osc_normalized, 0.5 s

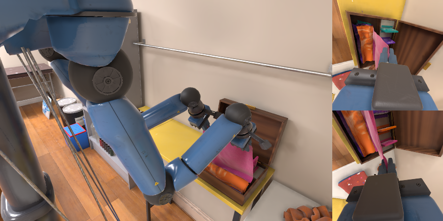R 578 -277 243, 57 5 -82, 82 7 57, 6. L 561 -87 242, 57 5 -82, 82 7 57, 6. Base. Camera -39 -566 693, 55 71 -44, 79 -61 1

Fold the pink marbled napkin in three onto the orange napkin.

[-0.235, -0.019, -0.165, 0.000, 0.000, 0.000, 1.00, -0.238, -0.021, -0.162, 0.000, 0.000, 0.000, 1.00, 0.000, 0.000, 0.000]
